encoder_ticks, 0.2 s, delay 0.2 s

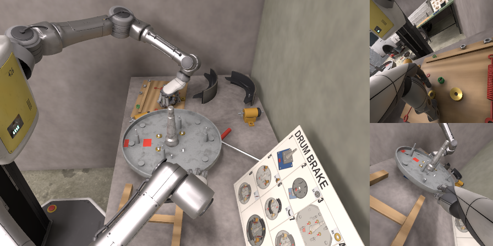R joints 41 45 -28 102 83 -80 -34, 632 -201 80, 0 1 -100, 18 98 1, 39, tips 31 105 101, 29 155 105, 5 166 110, -19 156 105. L joints 71 60 -88 77 125 -89 -129, 574 383 11, 0 0 -100, 89 46 0, 19, tips 16 -26 123, 17 -75 123, 7 -47 80, -11 -44 71. Torso joints 671. Base. Camera 588 -667 804, 4 76 -65, 100 -5 0
2509,2562,1729,3209,2998,1137,1658,39,31,105,101,29,155,105,5,166,110,-19,156,105,2859,2734,1052,2925,3465,1033,583,19,16,-26,123,17,-75,123,7,-47,80,-11,-44,71,671,0,0,2048

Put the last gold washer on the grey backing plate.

2512,2561,1727,3208,2996,1135,1660,40,31,105,101,29,155,105,5,166,110,-19,156,106,2857,2732,1052,2922,3464,1033,581,12,17,-31,122,18,-72,124,7,-47,79,-11,-43,70,671,0,0,2048
